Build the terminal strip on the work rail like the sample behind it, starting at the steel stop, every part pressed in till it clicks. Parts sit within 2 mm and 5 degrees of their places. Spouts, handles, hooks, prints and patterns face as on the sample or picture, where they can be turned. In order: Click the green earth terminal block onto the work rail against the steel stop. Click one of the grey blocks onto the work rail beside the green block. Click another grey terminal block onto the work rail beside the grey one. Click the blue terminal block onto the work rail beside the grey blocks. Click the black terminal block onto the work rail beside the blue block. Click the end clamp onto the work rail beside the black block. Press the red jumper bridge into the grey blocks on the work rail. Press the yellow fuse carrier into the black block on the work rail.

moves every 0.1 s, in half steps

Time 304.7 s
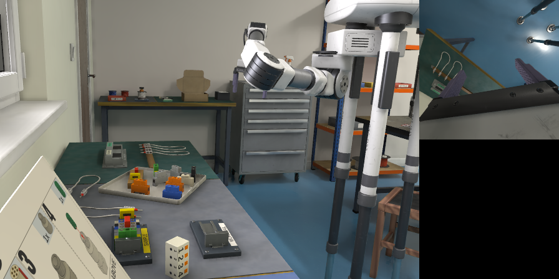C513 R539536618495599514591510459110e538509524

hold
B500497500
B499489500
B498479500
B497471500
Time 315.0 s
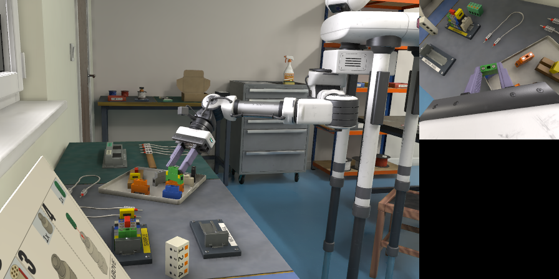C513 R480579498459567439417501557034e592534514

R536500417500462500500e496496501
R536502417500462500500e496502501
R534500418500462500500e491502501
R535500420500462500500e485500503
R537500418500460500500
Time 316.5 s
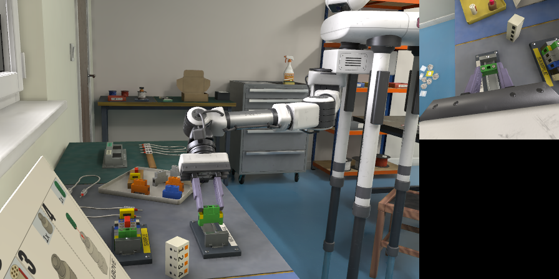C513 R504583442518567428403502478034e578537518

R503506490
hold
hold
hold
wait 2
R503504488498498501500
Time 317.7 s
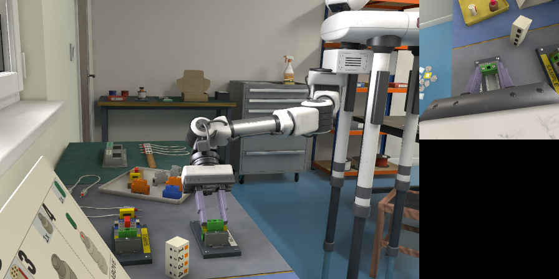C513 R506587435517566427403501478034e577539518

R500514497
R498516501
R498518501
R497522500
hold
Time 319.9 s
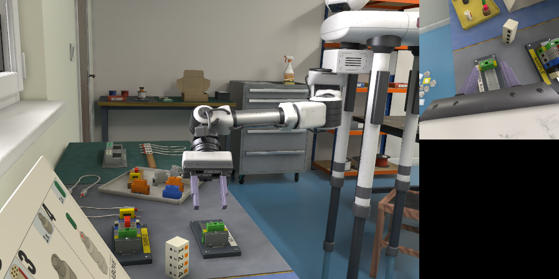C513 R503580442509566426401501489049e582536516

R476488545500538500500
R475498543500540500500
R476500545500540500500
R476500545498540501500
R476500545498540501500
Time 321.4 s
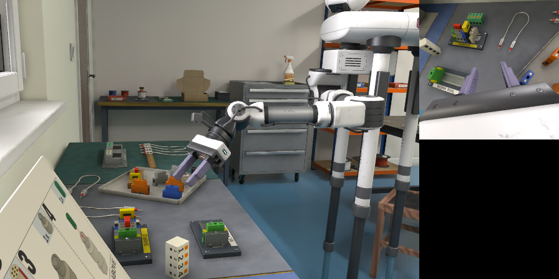C513 R485579478439567457443501582049e610534512

R479500550500540500500
R481500551500540500500
R481500551500540500500
R481500551500540500500
R481500551500542500500
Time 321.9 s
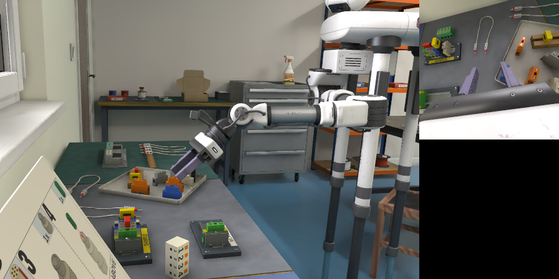C513 R480580491428567480475501597049e612534512

R482498553500542500500
R482498553500540500500
R483500552500540500500
R485502551500542500500
R485500551498542501500
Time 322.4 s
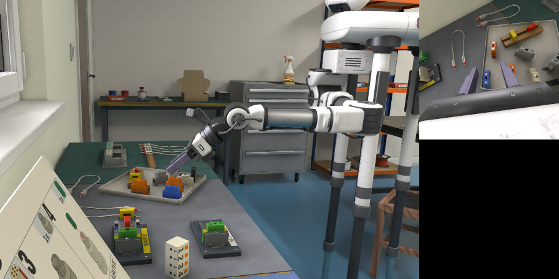C513 R475580505426567507511501599049e609539512

R486500552498540501500
R485500553500540500500
R485500551500540500500
R486500552500540500500
R489500550500540500500
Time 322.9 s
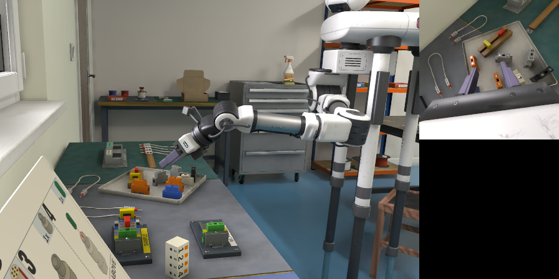C513 R472579518433567533544501590049e601546513

R489500545500538500500
R488504541500532500500
R487506537500526500500
R487512529500518500500
R486516525498512501500
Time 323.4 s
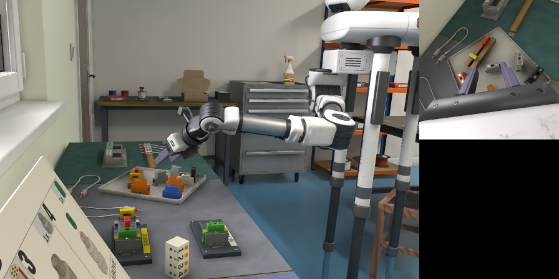C513 R468581527443567548564501577049e591549515

R489514515
R495508506499502498500
R498502501
hold
hold
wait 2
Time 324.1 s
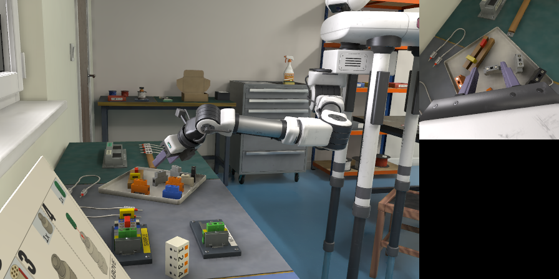C513 R467583529444567548566501575049e589550516

R498518507
R494534512500498500500
R492544513
R493538508
R497526502
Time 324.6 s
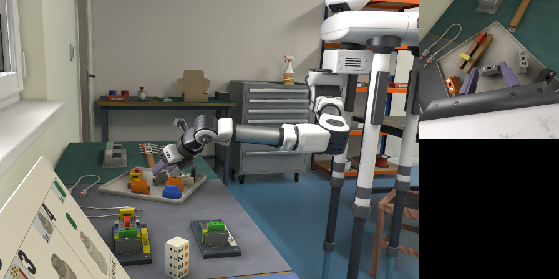C513 R466591531443567548565501576049e589553516

R498514501
hold
R500502500
R500500500502500499472
hold
R500500500
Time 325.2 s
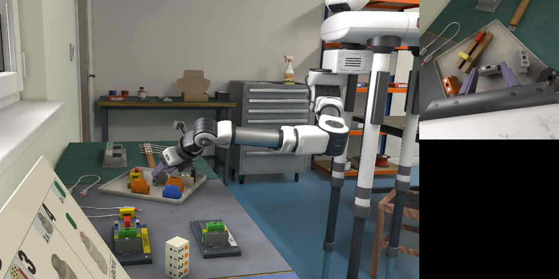C513 R466592531444567548565500576049e588554517

hold
hold
hold
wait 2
R500482500
R500462497500498500500
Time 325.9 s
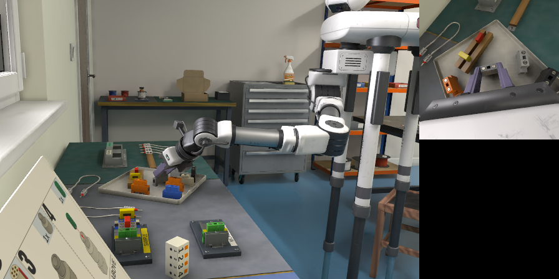C513 R466591531444567548565500576034e588554517

R503438490498492501500
R507432482500484500500
R509450469500474500500
R512478459501466502500
R513498453501462502500
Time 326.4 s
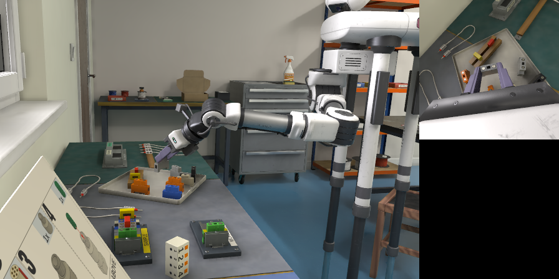C513 R467579525436567537551501586034e595546514

R513500453500460500500
R513500453500462500500
R515500452500462500500
R515500452500460500500
R516502451499460498500e525450494
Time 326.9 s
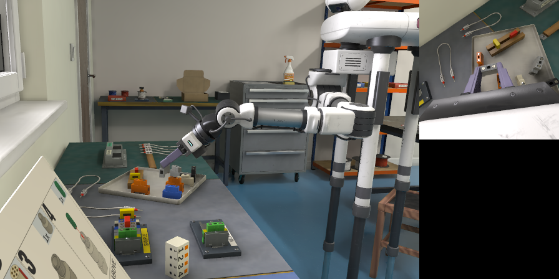C513 R471579513427567513518501598034e604539513

R516500454500462500500
R516500451500462500500
R516500451500460500500
R517500453500460500500
R517500453500460500500
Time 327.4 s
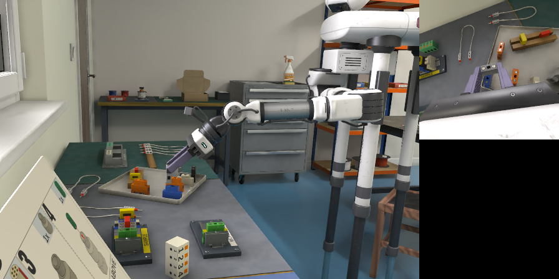C513 R476579501427567487484501599034e609529513

R517500453500460500500
R519500451500460500500
R522500452500460500500
R522500452500460500500
R520500453500460500500
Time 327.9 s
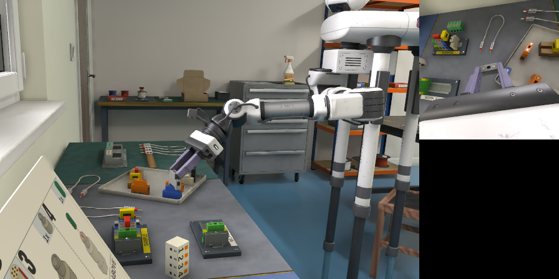C513 R481579488435567463451502587034e609529513

R520500453500460500500
R521500455500462500500
R523500453501462502500
R523502453500460500500
R521502455500460500500
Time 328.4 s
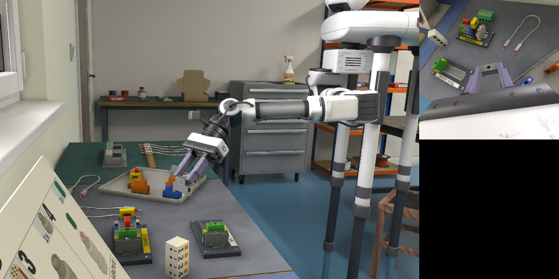C513 R487579477451566443425501566034e605530512

R523502456500460500500e474496502
R523500456500462500500e470492502
R524500458500462500500
R525500457500460500500
R524502458500460500500
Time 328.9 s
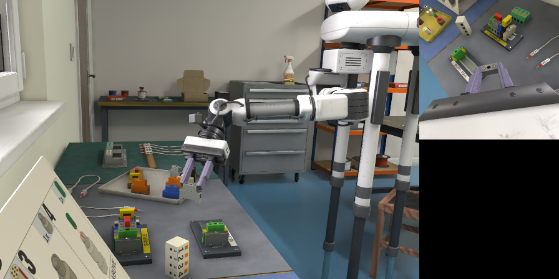C513 R493579465474566430407501536034e598530513

R524500458502462499500
R524502458502462499500
R524500458500462500500
R525502459500460500500
R524502462500462500500
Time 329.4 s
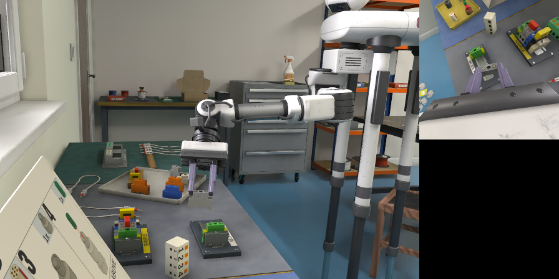C513 R499579454499566425400501502034e588531515

R522504462500466500500
R519512459500472500500
R518520457500478500500
R514522462500486500500
R509520469
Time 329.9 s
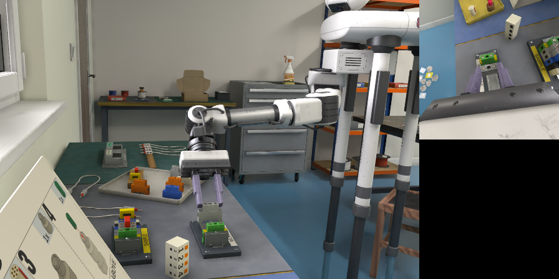C513 R504582444516566427402501479034e579534517

R505512479
R503508490
hold
hold
hold
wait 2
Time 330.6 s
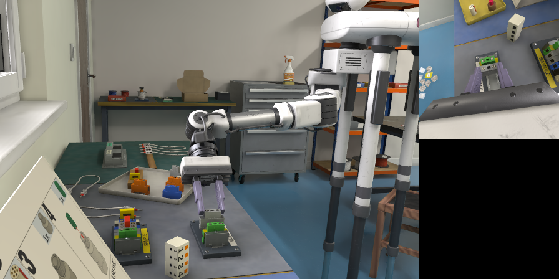C513 R505584442516566427402501479034e579535517

R503508490500498500500
R504518482
R504524482
R503520490
R502516496
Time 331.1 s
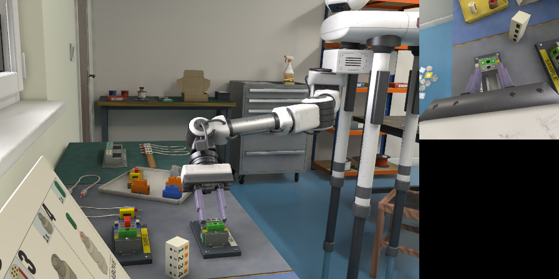C513 R506588438517566427402501478034e578537518

R499516498
R499520498500500500500
R499524498
R499524498
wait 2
R499518498
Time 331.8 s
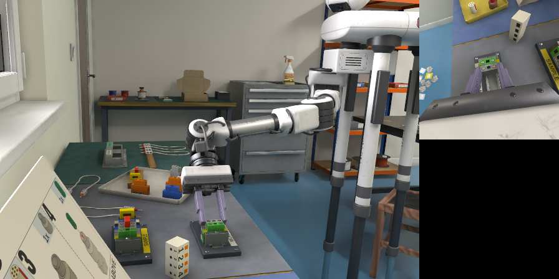C513 R506588438518565426402502478034e577538518

R499510498
R499506498
R497504500501500502512
hold
R497502500
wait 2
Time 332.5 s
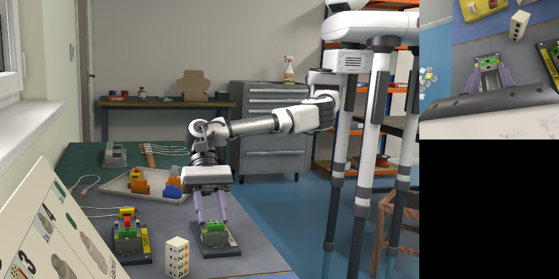C513 R506588438518565426402502478045e577537518

hold
hold
hold
R499484508
R497468520500502500500
R490454544500508500500
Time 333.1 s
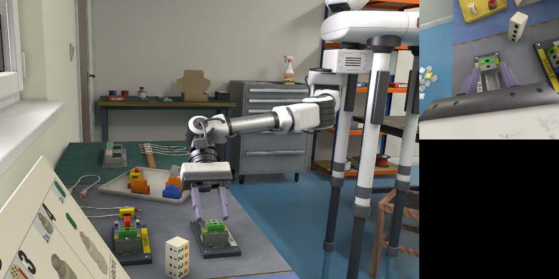C513 R505585440517566426402501478046e578536517

R485454568502514499503
R479468590502522499500
R476486602500528500500
R476498609500532500500
R477500611500532500500
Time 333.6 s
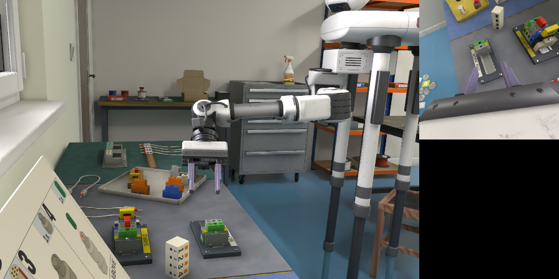C513 R500579460504566425400501496049e588531515

R477500611502532499500
R475502612502532499500
R474500610502534499500
R474500613502534499500
R474500613502532499500
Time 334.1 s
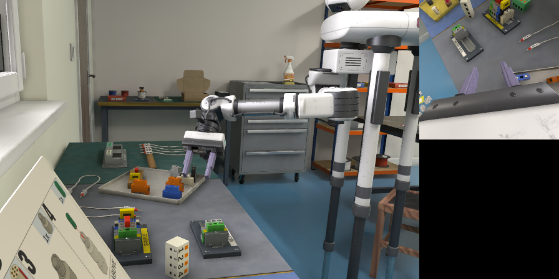C513 R493579491481567428404502527049e592529514

R474502613502532499500
R475502612500532500500
R477502614500532500500e481494504
R477502614502532499500e481490504
R475500612502532499500
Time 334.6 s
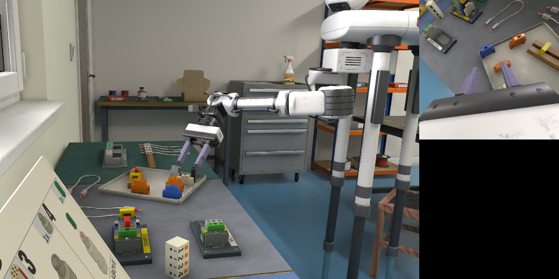C513 R487579520462567437415502553049e588528515

R476500607503532500500
R479498600503530500500
R481504586502524499500
R482508570500520500500
R480514547500516500500
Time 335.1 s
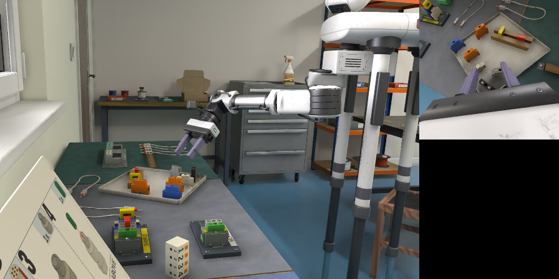C513 R481580544448568448430501572049e581529517

R483516527500510500500
R487512509500506500500
R494508502
hold
hold
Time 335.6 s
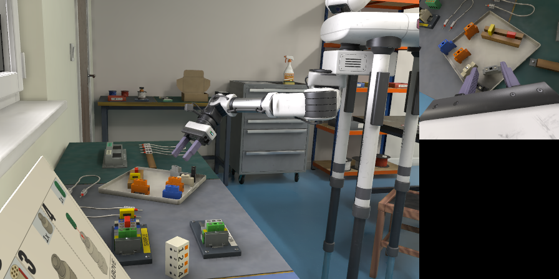C513 R478583547445568451434501575049e578530517

hold
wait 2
R495518496
R492534493
R491542494
R495534496501502502500
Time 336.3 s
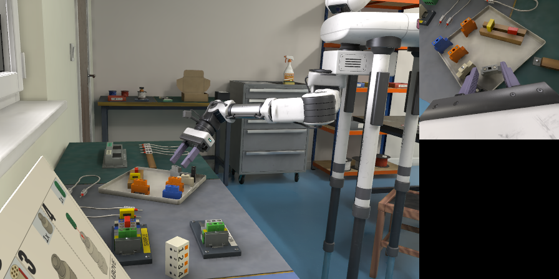C513 R477589546445568451434501575049e578533517

R498524497
R499512498
hold
R500502500
R500500500500500500472
R500502500
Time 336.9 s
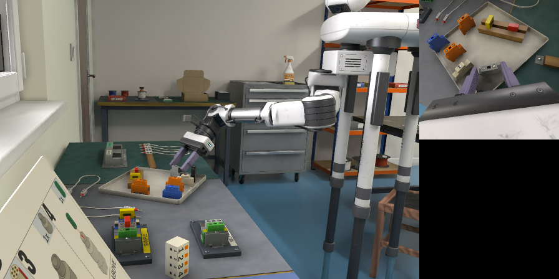C513 R477591546445568452435501576049e578536517

hold
hold
hold
hold
hold
hold
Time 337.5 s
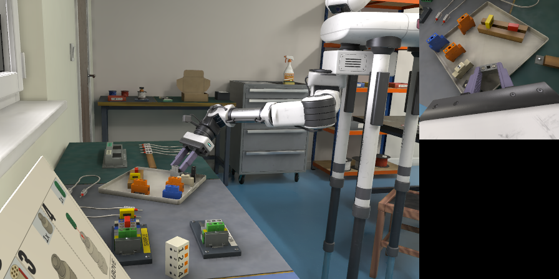C513 R477592546445568452435501576034e578536517

R500482500
R500462497500498500500
R505440484500494500500e509458499
R510434463500488500500e515458497
R518450430500478500500e527470493
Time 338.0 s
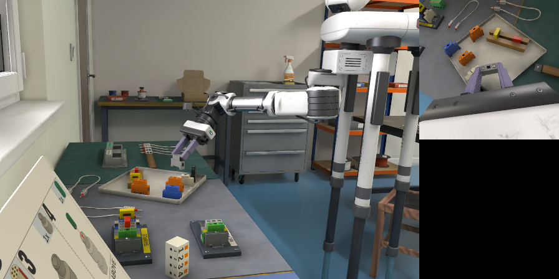C513 R478579541448568449431501572034e580529517

R524478403500470500500
R526498390500466500500
R528498386500464500500
R529498387499464498500
R529500390499464498500
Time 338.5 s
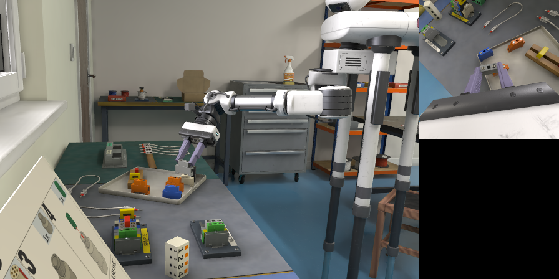C513 R485578513466568435412501548034e588528515

R529500390500464500500
R529500390500464500500
R529500390498464501500
R528500393498464501500
R530502392500464500500
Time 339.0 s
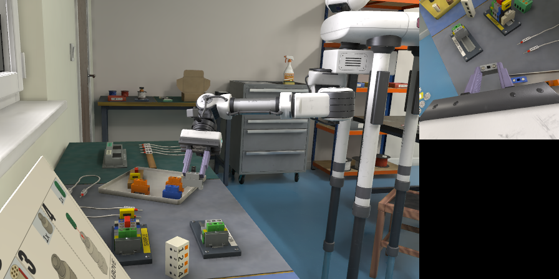C513 R493578485488568428402501518034e590530514

R528500393500464500500
R528500393500464500500
R528500396499466498500
R527504401499468498500
R524508411498474501500
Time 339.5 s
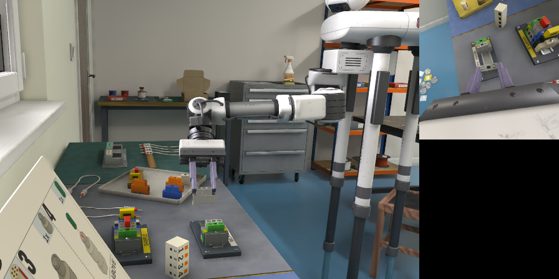C513 R501579458511568427401502487034e584531516

R519514424498480501500
R514518438500486500500
R509520454
R505520469498498501500
R504512482
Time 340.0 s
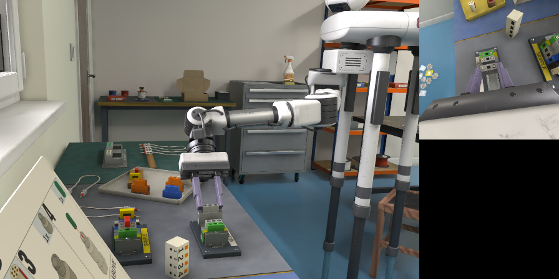C513 R504583445517567428402501478034e579534517

R501506492
R500502497
hold
hold
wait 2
R502510493
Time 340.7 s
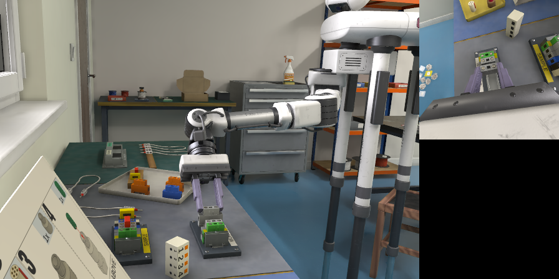C513 R504584445517567428402501479034e579535517

R504520485
R504524485
R503520490500498500500
R500516497
R500516500500500500500
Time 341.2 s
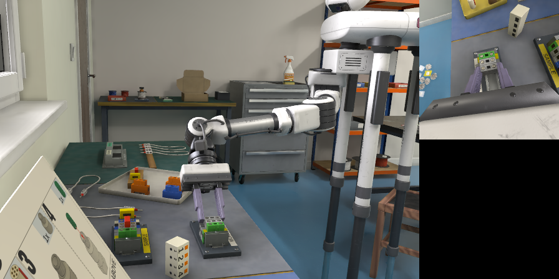C513 R505589442517567428403501478034e578538517

R498518501
R500522500
R498522501
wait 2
R498516501
R498510501
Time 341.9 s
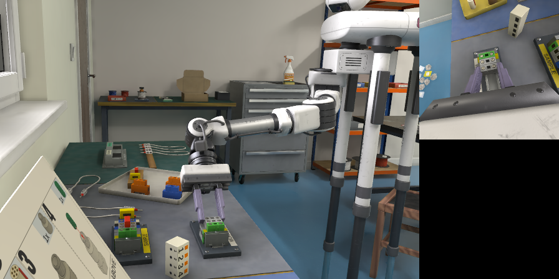C513 R505589442517567427403501478034e578538517

R498506501
R498504501503500500512
hold
R498502501
hold
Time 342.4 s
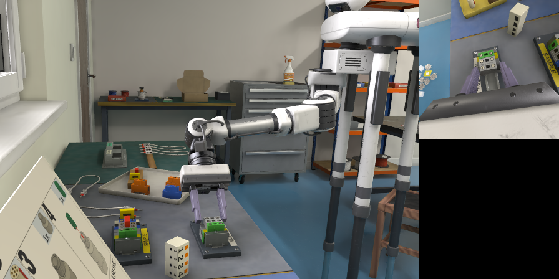C513 R505589442517567428402501478046e578538517

hold
hold
hold
R498484507
R494466519500502500500
R486454542500506500500
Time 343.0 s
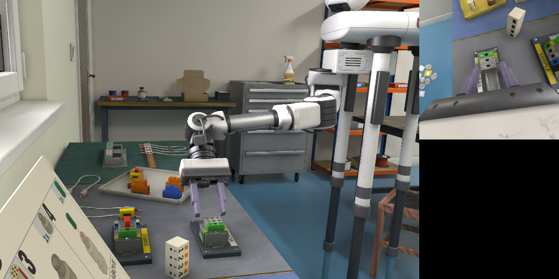C513 R504585445516567428402501479046e579536517

R477454564499510498503
R465470585499516498500
R459486597500522500500
R457498603500524500500
R457500603500524500500
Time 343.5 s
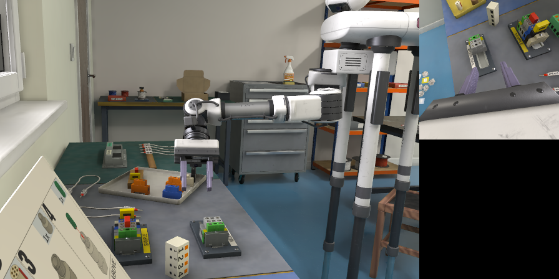C513 R494579468504567426400501495049e582532516

R455502605500524500500
R455500605500524500500
R459500600500522500500
R461500593498522501500
R465502578498518501500
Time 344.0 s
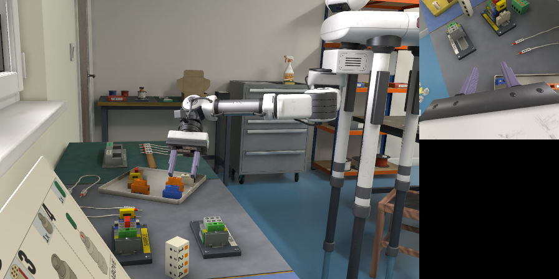C513 R484580493489566426401501516049e579531517

R470504564500516500500e479492508
R475510543502512499500e485494506
R481514524500508500500e486506505
R489514508500504500500e494510502
R494508499
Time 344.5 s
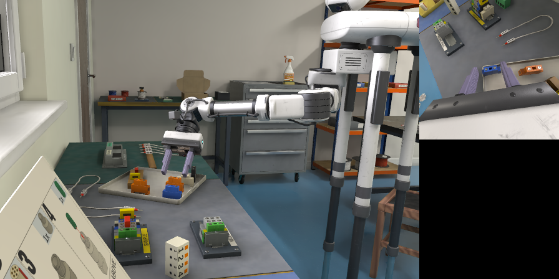C513 R478582501483566427403501523049e575531519

hold
hold
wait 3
R499518496
R500534493497502500500
R499542491
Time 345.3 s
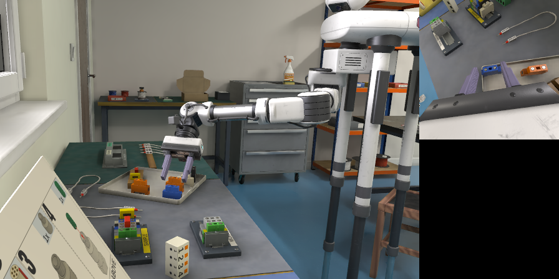C513 R478587499483566427403501524049e575533519

R498534494
R499522496
R499512498
hold
hold
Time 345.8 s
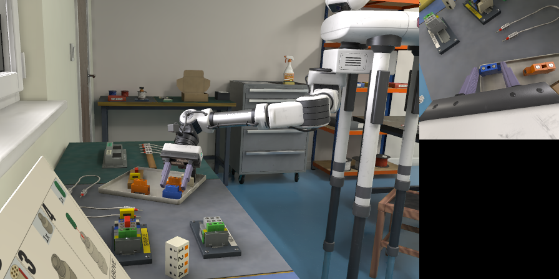C513 R478591499483566427403501524049e574536519

R500500500500500500472
hold
hold
hold
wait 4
R500484500
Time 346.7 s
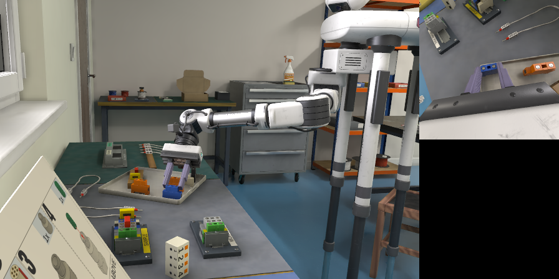C513 R478591499483566427403501524034e574536519

R502464499
R509442486500496500500
R518434467500490500500
R532450439500482500500
R543474417500476500500
